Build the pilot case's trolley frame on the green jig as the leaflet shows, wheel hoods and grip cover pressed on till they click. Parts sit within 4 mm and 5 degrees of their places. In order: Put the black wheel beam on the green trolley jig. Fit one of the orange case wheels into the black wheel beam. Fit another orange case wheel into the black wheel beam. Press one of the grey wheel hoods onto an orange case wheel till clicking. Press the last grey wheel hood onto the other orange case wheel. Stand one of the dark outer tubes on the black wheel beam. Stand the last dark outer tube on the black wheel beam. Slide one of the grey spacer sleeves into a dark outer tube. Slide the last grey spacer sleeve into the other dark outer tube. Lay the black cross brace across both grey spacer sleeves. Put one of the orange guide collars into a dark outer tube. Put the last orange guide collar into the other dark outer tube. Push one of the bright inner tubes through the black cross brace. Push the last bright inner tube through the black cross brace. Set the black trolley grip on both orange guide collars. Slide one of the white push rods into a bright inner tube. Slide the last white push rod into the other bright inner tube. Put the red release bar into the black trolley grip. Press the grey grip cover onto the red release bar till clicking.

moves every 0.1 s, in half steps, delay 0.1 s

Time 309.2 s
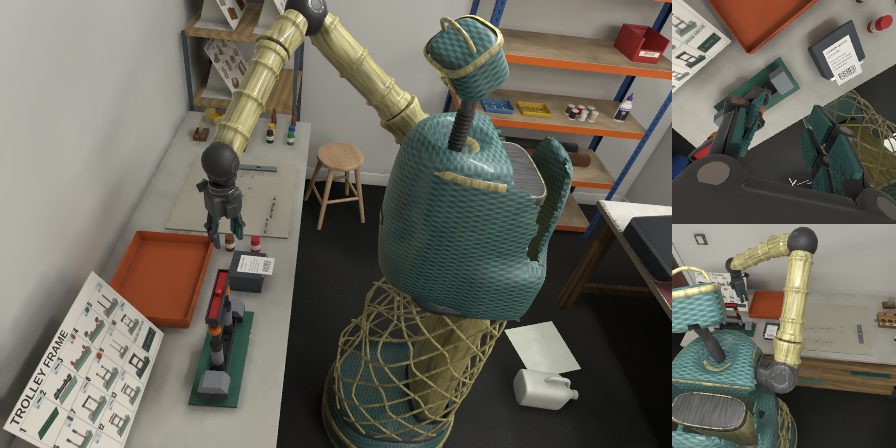C541 R452717487499600499584501555056e498598584

R499528602500532500500
R501528603502532501500
R502528604503532499504e524494558
R501528603501534498500
R500530604501534498500
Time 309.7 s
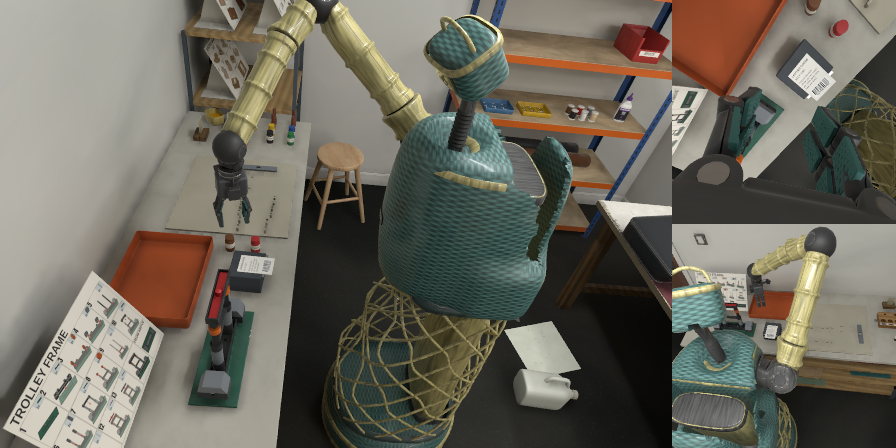C541 R452724515499600499596501527062e505596600

R500530604501532498503
R499528602502532501505
R501528603502532501500e526500548
R501528603503532499500e524504551
R501528603501534498500
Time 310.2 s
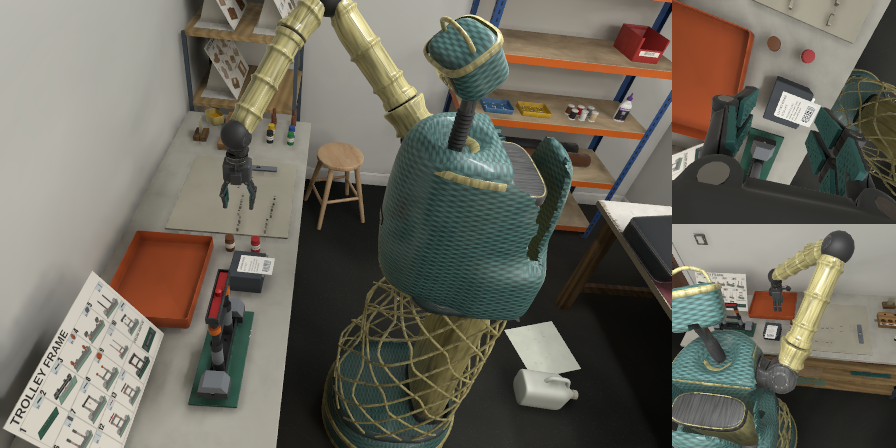C541 R452733544499600499600501496067e512596615

R499528602501534498503
R501528603503532499500
R499528602502532501500e523508541
R499528602502532501500e524512544
R498528603503532499500e522512540
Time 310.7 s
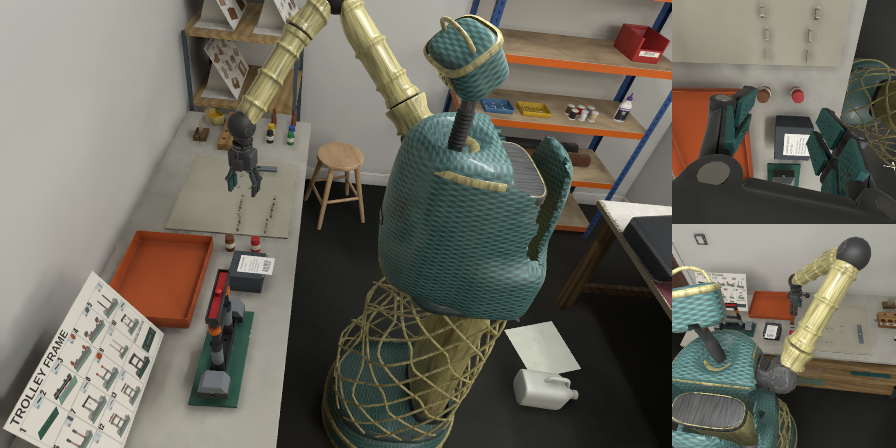C541 R452740570500600499595500468070e518597625

R498528603503532499500
R499526602501532498500
R498526603500534500500
R498528603502534501500e518516538
R498528603503532499500e517520537
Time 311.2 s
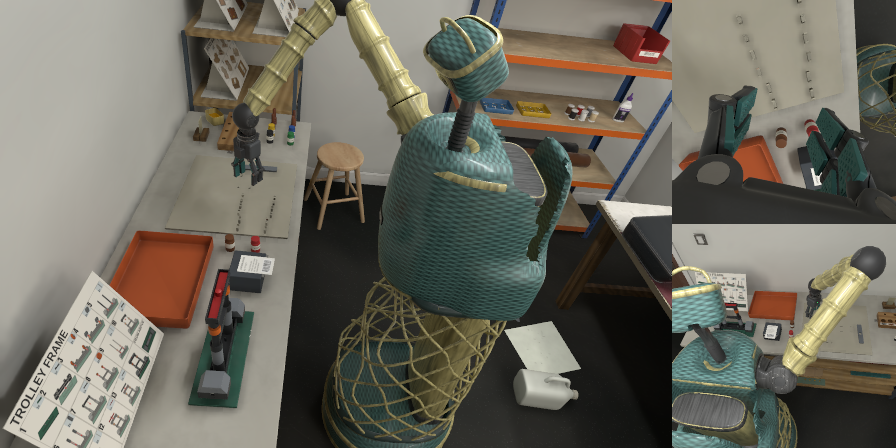C541 R451748601500600499578499438070e525603640

R498526603503532499500e516520534
R498526603503532499500e514522533
R499526602502532501500e513522532
R498528603502532501500e513524532
R498528603503532499500e510528533
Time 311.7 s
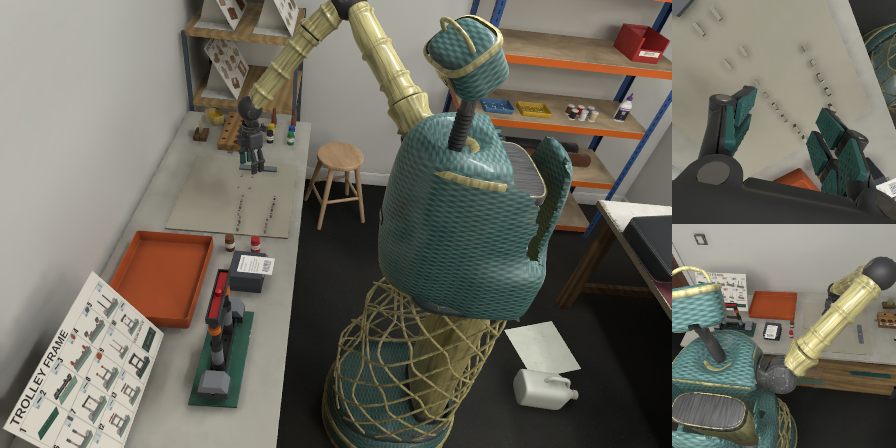C541 R451755630500600499556500417070e530610650

R498528603501532498500
R497528600500534500500
R499528602503534499500
R499528602503532499500e506534528
R499532602502532501500e507542533
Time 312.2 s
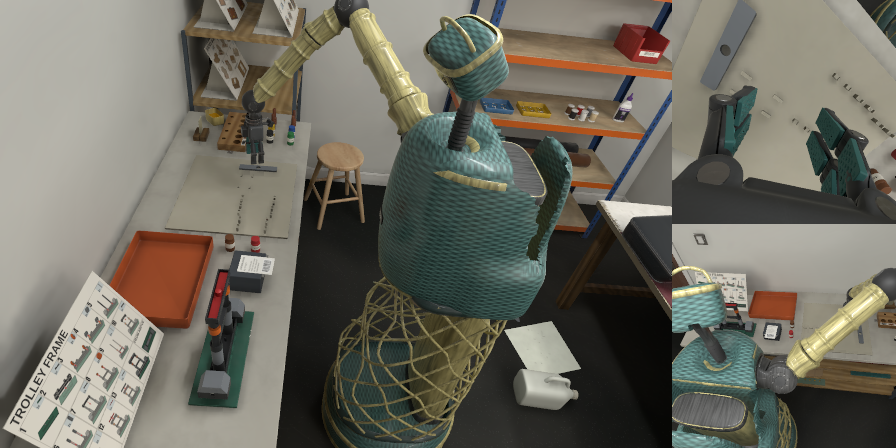C541 R450762656501600499531499405070e532617657

R500538600502530501500e502546530
R498542592503528499500e494548525
R498544577503526499500e491546521
R498538551502516501500e490536512
R501530524502508501500e490524505
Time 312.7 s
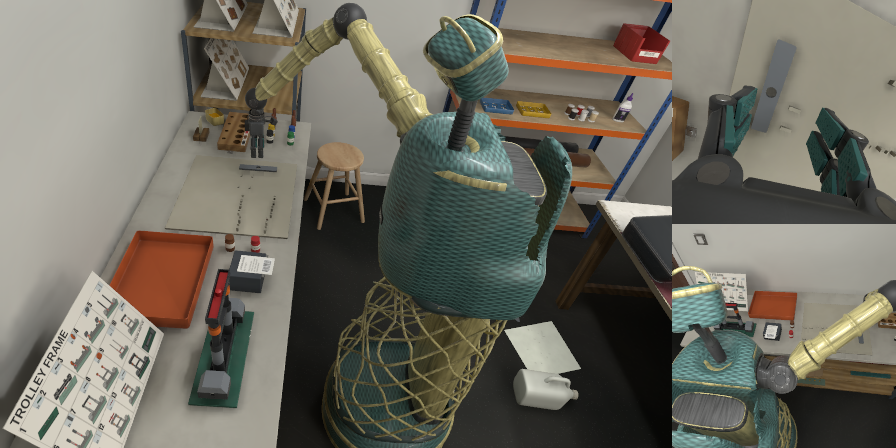C541 R450774683501600500502500400070e532632666

R501516506e490512501
hold
hold
hold
hold
